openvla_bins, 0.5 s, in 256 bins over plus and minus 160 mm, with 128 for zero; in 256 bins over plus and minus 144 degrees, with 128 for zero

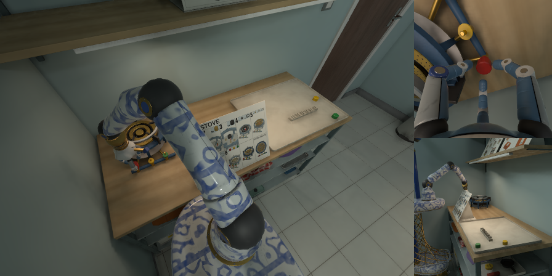R -342 112 819, -2 57 82, -53 69 -49, 43, tips 0 -30 147, 25 14 146, -26 15 147. Base. Camera 1601, 0 -61 -79

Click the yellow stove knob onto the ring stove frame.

128 108 103 128 128 128 81 128 128 128 129 129 128 128 128 128 128 128 128
